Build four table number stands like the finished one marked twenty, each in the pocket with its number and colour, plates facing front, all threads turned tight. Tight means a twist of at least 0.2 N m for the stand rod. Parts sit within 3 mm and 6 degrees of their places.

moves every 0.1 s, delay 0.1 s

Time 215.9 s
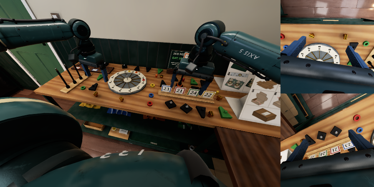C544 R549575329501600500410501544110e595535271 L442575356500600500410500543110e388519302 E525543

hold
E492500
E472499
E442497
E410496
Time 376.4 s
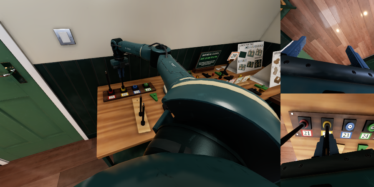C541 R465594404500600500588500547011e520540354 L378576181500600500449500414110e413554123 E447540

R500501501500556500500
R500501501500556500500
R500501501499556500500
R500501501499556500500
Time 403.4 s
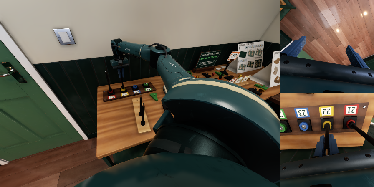C541 R465595404501600500408500461011e520540353 L378576181500600500449500414110e413554123 E447540

R499500500499559501500
R500500500500560501500
R500500500499560501500
R499499500499560501500
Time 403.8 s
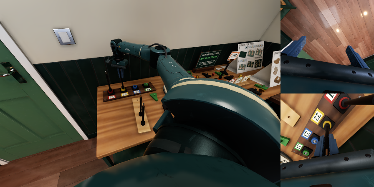C541 R465595404501600500412501547011e520540353 L378576181500600500449500414110e413554123 E447540

R499500500499559501500
R499500500500559501500
R499499500500560501500e502495500
R499499500499559501500
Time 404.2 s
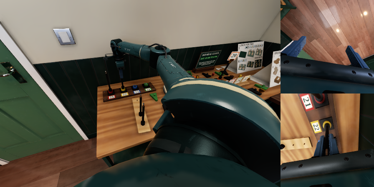C541 R465595404501600500482500598011e520540353 L378576181500600500449500414110e413554123 E447540

R499499500499559501500
R499499500500559501500
R499499500500560501500
R499499500500560501500
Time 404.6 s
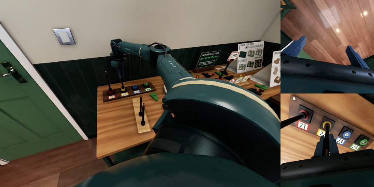C541 R465595404501600500565500576011e520539353 L378576181500600500449500414110e413554123 E447540

R499499500500560501500
R500499501499560501500
R500499501499560501500
R499499500500560500500
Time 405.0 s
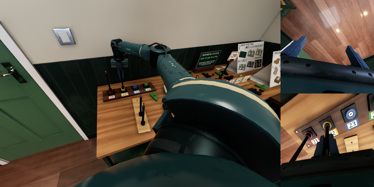C541 R465595404500600499600500496011e520539353 L378576181500600500449500414110e413554123 E447540

R499499500500559500500
R500499500500560500500
R500499500499560500500
R500499500499559501500e502497500
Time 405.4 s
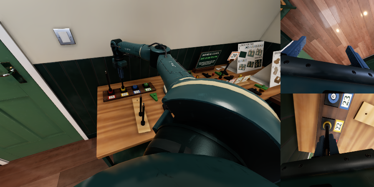C541 R465595404501600500559500419011e520539353 L378576181500600500449500414110e413554123 E447540

R500499500500559500500
R499499500499559500500
R499499500499556500500
R499499500500534500500
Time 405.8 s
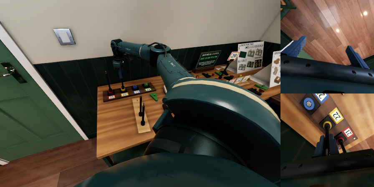C541 R465595404500600500474500403011e520539353 L378576181500600500449500414110e413554123 E447540

R500499500500512501500
hold
hold
R499499500500499501510
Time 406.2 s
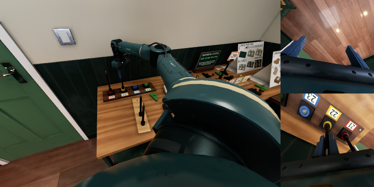C541 R465595404500600500455500411011e520539353 L378576181500600500449500414110e413554123 E447540

R499499500500500500508
R500499500500500500500
hold
R501500500500496501500
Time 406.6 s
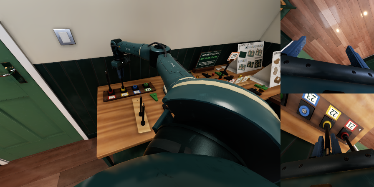C541 R465595404500600500455500411019e520539353 L378576181500600500449500414110e413554123 E447540

R500500500501475500500
R500501500501453500500
R499501499500443500500
R500500500500441500500
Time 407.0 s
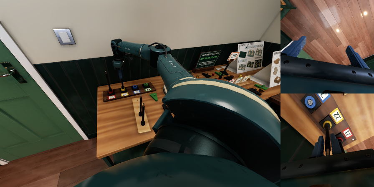C541 R465595404500600500501500400019e520539353 L378576181500600500449500414110e413554123 E447540

R500500500501440500500
R500500500501440501500
R501500500501440501500e501498501
R501500500501441500500
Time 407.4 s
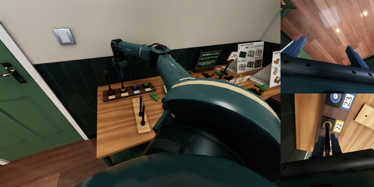C541 R465595404500600499579500439019e520540353 L378576181500600500449500414110e413554123 E447540

R500499500501440500500
R499500500501440500500
R500501500501441500500
R500500500501441500500
